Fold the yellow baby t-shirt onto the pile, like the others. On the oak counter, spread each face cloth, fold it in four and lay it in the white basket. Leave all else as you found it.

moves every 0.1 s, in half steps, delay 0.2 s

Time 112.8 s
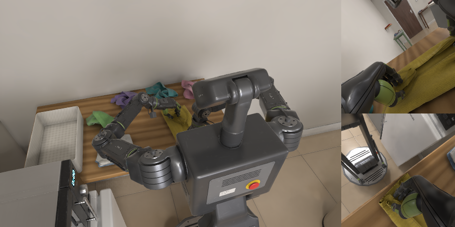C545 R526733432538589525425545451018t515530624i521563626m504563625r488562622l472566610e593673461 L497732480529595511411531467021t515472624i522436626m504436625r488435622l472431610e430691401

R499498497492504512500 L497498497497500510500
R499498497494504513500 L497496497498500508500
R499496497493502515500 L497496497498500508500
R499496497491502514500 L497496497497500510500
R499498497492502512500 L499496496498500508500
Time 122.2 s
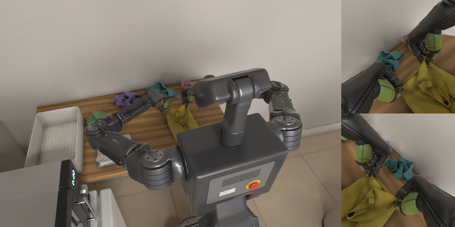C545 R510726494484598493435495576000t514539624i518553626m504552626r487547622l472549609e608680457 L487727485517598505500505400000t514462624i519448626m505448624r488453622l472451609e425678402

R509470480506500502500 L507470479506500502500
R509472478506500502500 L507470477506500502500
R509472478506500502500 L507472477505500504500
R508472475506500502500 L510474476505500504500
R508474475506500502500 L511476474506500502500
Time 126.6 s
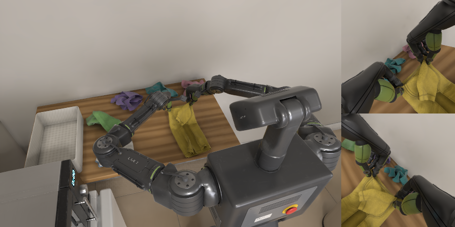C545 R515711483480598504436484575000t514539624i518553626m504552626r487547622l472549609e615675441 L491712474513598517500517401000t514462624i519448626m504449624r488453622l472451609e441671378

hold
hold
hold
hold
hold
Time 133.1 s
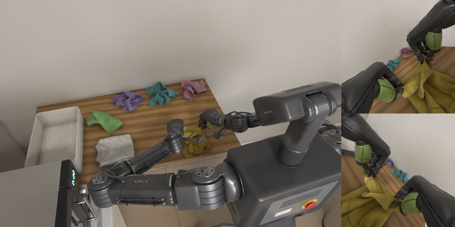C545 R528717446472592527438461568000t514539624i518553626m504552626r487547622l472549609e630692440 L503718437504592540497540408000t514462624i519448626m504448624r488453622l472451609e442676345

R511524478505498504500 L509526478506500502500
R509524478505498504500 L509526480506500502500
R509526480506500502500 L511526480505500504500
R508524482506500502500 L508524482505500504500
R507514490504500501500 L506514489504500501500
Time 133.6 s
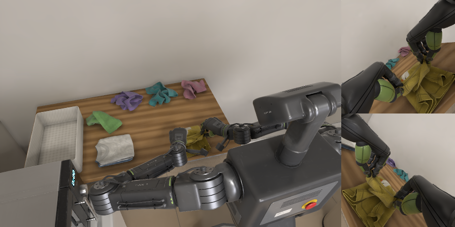C545 R530725441469589532439455565000t514539624i518553626m504552626r487547622l472549609e632697437 L505725432503589545497545411000t514462624i519448626m504448624r488453622l472451609e443681341

R505504497
hold
hold
R503498499 L503498499
hold
hold
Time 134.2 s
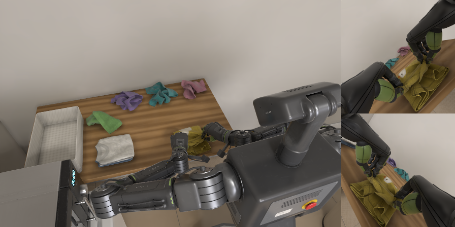C545 R531728438468588535439453564000t514539624i518553626m504552626r487547622l472549609e633701435 L506729429501588547496547412000t514462624i519448626m504449624r488453622l472451609e444683340

R504498499
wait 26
R504498499498500499500 L503498499498500499500
R505498497496500499500t503516493i501490496m501497497r500504501l499503500 L503498499496500499500t502484494i501509496m500500499r500496500l499496501
R505498497496500499500t502500498i502506500m500508499r500511501l498513501 L503498499496500499500t501499498i502493501m500490501r499486501l498487502
R503498499496500499500t501485500i502516500m500517500r500521500l499520501 L503498497496500499500t501514500i502484500m500485500r499478500l499479501
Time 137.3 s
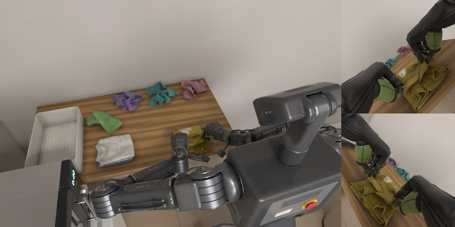C545 R531728439469589534439454565000t514539624i518553626m504552626r487547622l472549609e633700435 L506729429502589546496546411000t514462624i519448626m504448624r488453622l472451609e444683340

R503498499494500498500t500480500i502519499m500513499r500524501l501520500 L503498497496500499500t500520501i501481500m500482501r500477501l501480499
R503498497494500498500t500482501i501515499m500513500r501514499l502511499 L505498497494500498500i500485499m500486500r501487499l502490499
R505498497496500499500t500492500i500507499r500506499l502507499 L504498499494500498500t500508500i500493499m500493500r501494499l501493499
R504498499496500499500i500502500r500501499 L504498499496500499500t500502500
R503498499494500498500m500501500 L503498497496500499500
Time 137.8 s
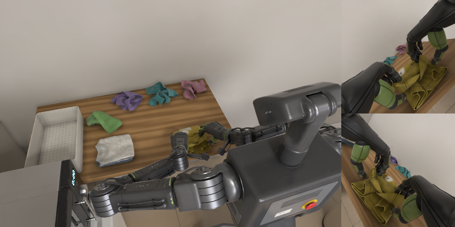C545 R531728438470591530438458567036t515521624i521572625m504571625r488573622l472572610e633700435 L507729429503591542497542409036t515479624i521428626m504427625r487427622l472428610e443682341

R503498497494500498500l500501500 L503498497494500498500
R503498497496500499500e498490506 L505498497494500498500
R504498499496500499500 L504498499496500499500
R504500499494500498500 L503498499496500499500
L503498497494500498500
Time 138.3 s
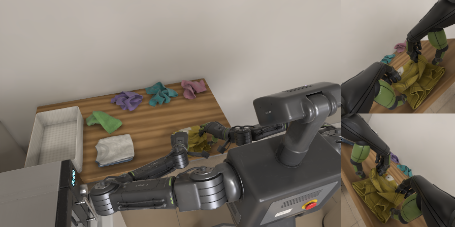C545 R532729438472592526438462568038t515520624i521573625m504573625r487573622l473575609e633698436 L507729428505592538498538407038t515480624i521427625m504427625r488426621l472424609e443682341

R503498497498500499500
hold
hold
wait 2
R499492508490502497500 L499492508490500497500e497484516
R496488518482502492500 L494488517481500494500
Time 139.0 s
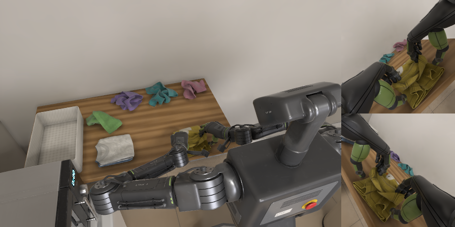C545 R532729437473593523437465569038t515520624i521573625m504573625r487573622l473575609e634698437 L507730428506593535498535406038t515479624i521427625m504427625r488426621l472424609e443681342

R493488521478500491500 L493488521477500493500
R494490519477500493500 L494490517478500491500
R496494518477500493500 L494492517478500491500
R496496518476500490500 L494496517476500490500
R496500518476500490500 L497500516473500491500
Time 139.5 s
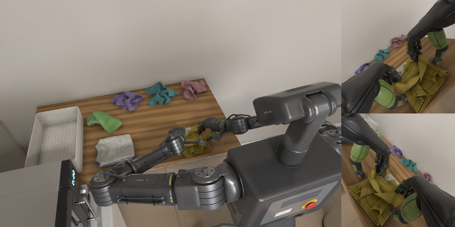C545 R531727441479597508436480574038t515520624i521573625m504573625r487573622l473575609e632693439 L506728432511597520500520402038t515479624i521427625m504427625r488426621l472424609e443676347

R497502516473500491500 L498504514473500491500
R499508510473500491500 L499506510474500489500
R501508504475500492500e487486506 L501508503474498489500
R504506495480500491500 L504506493479500493500
R506504487485500493500 L506504487487500496500
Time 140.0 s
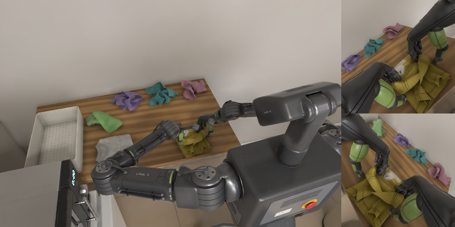C545 R529728445488598484435504576038t515520624i521573625m504573625r487573622l473575609e629689441 L504729435520598496500496400038t515479624i521427625m504427625r488426621l472424609e444673355

R508502482492500498500 L508502482492500498500
R511500480 L509500480
R511498480 L509498480
R509498480 L511498480
R509498480 L511496480
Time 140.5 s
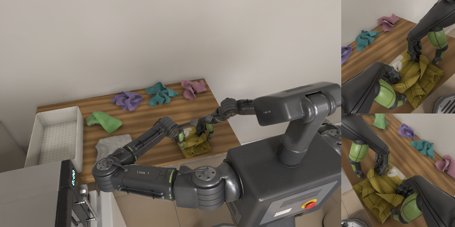C545 R530729442492596472435516575038t515520624i521573625m504573625r487573622l473575609e628688442 L505730432525596484500484401038t515479624i521427625m504427625r488426621l472424609e444673356

R510498482 L508496482
R510496482 L508494482
R508494482 L507494483
R506496487 L506496489
L504498495
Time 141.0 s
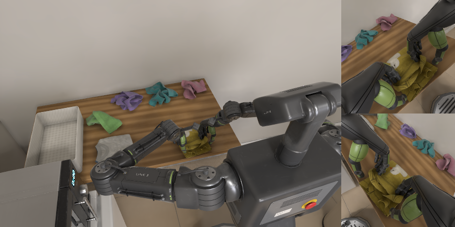C545 R533729436492596472436516575038t515520624i521573625m504573625r487573622l473575609e629689441 L508730427524596484500484401038t515479624i521427625m504427625r488426621l472424609e443673354

hold
hold
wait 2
L504496499
hold
L504498499
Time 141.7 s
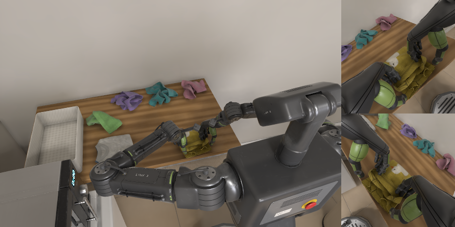C545 R533729435492596472435516575038t515520624i521573625m504573625r487573622l473575609e629689441 L508730426524596484500484401038t515479624i521427625m504427625r488426621l472424609e443673353

hold
hold
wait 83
R499488504504500501500t500502500i500498500m500498500r500498500l500498500 L501488504504500501500t500497500i500502500m500502500r500502500l501502500
R497480510506500502500t500508500i500492500m500493500r500495500l500493500 L499480510506500502500t500494500i500510500m500510500r500510500l501510500e499488504
R496480513505500504500t500505500i500498500m500499500r500495500l500495500 L499478515508500502500i500505500
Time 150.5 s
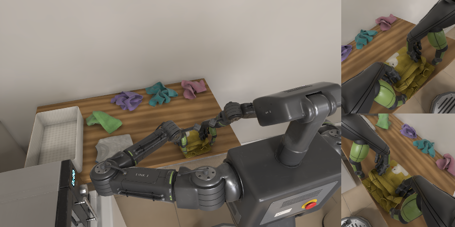C545 R533729435492596473435516575038t515520624i521573625m504573625r487573622l473575609e629689441 L508729426524596484500484401038t515479624i521427625m504427625r488426621l472424609e443673353

R494484513507500504500i500497500m500496500r500496500l500497500 L499484516508500502500t500495500i500506500m500505500r500505500l500505500
R493488515508502502500t500503500i500495500m500495500r500495500l500496500 L501490517506498502500t500496500i500503500m500502500r500502500l500502500
R491494516506504502500i500495500m500495500 L501494517505496504500t500500499i500501500m499500500r500503500l500503500
R488500517504504501500t500503500i500496500m500496500r500497500 L500498521503496503500t500495499i500503499m500503500r500506500l500506500
R486502517504506501500t500501500m500499500r500495500l500495500 L502502526504494501500t500498500i500501500m500501500r499500500l500500499
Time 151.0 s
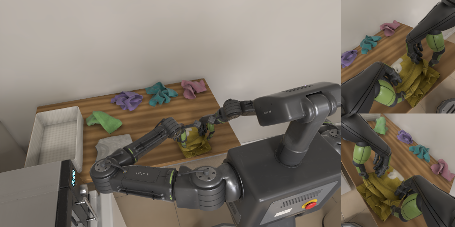C545 R531725439489597479436510576024t515527624i521566625m504566625r487566622l472568609e628687442 L507726431523597491501490400021t515472624i521436626m504436625r488436621l473434610e443671355

R488502517504508501500t500508498i500495499m500497499r500494500l500494500 L503504522504492501500t500494499i500504499r500503500l500503500
R492504512502506501500t500502500i500499500m500499500r500501500l500501500 L503504516504494501500t501488497i500507498m500503499r500503500
R496508505502504501500t500504499i500497499m500498499r500497500l500497500 L503506509502496501500t500501500i500499500m500499500r500498500l500497500
R500512500t500496501i500501500m500501500r500502500l500502500 L503512503m500499500r500496500l500496500
R503518499t500498501i500502500r500502500l500503500 L503518499t499507502
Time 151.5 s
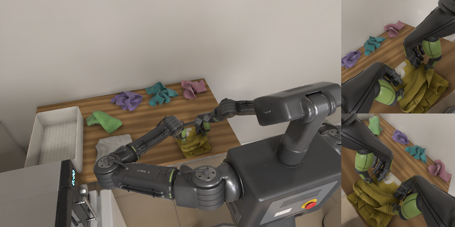C545 R527726444488598481440508580015t515532623i521561625m504562625r487561622l472563610e625687442 L507727437522597495507493400008t516463622i521441624m504439625r487441622l472439609e445673359

R503522499m500501501 L503522497
R503516499r500502500 L503514497
hold
L503498499
hold
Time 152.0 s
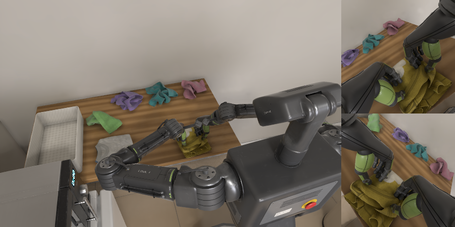C545 R527731444488598482441507580018t515530624i521563625m504563625r487563622l472566610e625690441 L507731437522597495507493401018t515470624i521437625m504437625r487437622l472435609e445675359

hold
Rt500501500
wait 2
R503502499 L503502499
R503508499 L503508499
R503510499 L503510499
R503510499t499499500e500498500 L503508499
L503504499
hold
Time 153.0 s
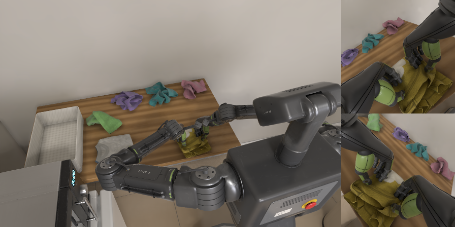C545 R527732444487598482441507580017t515531624i521563625m504563625r487563622l472566610e625691441 L507733437522597495507493401018t515470624i521437625m504437625r487437622l472435609e445676359

Ri500500501
hold
hold
Lm500500501
Ri500501500
Rt499499500m501501500
Rr501501500 L503502499
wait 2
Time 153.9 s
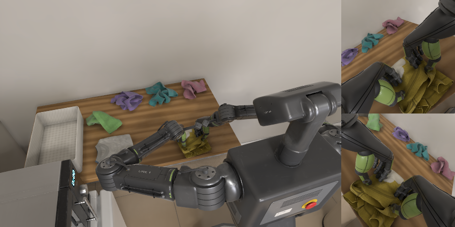C545 R527733444487598482441507580017t515531624i521563626m504563625r487563622l472566610e625690441 L507734437522597495507493401018t515470624i521437625m504437626r487437622l472435609e445676359

Lm500499500
Rt499497501i500502500m499502500r500502500l501501500 Lt500501501i500499501m500498500r500498500l500498500
R506500496t499484500i500515499m499515500r500513500l501511500 L501500496t500515500i500485500m500484499r500485500l500488500
R506500494t500468499i500530498m499530499r500530499l499523500 L502500492t500530499i500470499m500474499r501474500l499476500
R507500492502500501500t500458496i499541496m500539497r500535499l499525498 L503500490502500501500t500541496i499460496m500465498r501463497l500475498
R507500492t500471497i499534495m500533496r500531496l501516497 L502500492t500535495i499466495m500465496r501467495l501485497
R506502494t500494500i499522495m500521496r500521495l501509497 L502500492t500523495i499478495m500474496r501476495l501491497
